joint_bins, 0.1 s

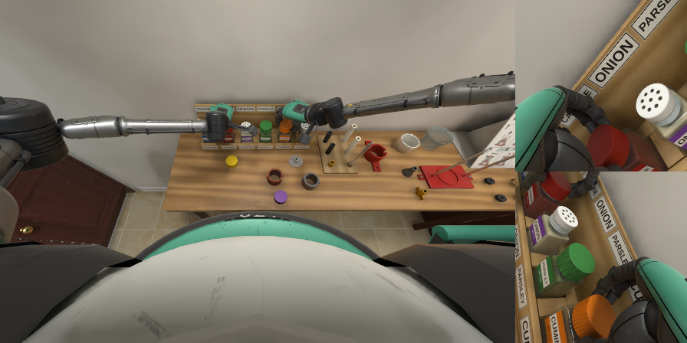R joints 91 41 -131 94 -4 -11 86, 520 -112 918, 27 5 -96, 61 76 21, 40, tips 14 18 124, 24 74 125, 6 74 125, -9 40 59, -21 40 53. L joints 68 38 -103 100 10 -66 84, 519 119 919, 24 19 -95, -97 9 -22, 41, tips 15 -18 124, 24 -73 125, 6 -75 125, -10 -41 58, -22 -40 53. Torso joints 395. Base. Head 0 63. Camera 67 -1 1433, 44 0 -90, 0 -100 0

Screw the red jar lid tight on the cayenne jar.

115 124 145 133 145 83 131 68 128 128 128 128 128 128 128 128 128 128 128 128 128 128 128 138 137 117 125 129 172 107 68 128 128 128 128 128 128 128 128 128 128 127 127 128 127 127 129 128 128 128 128 128
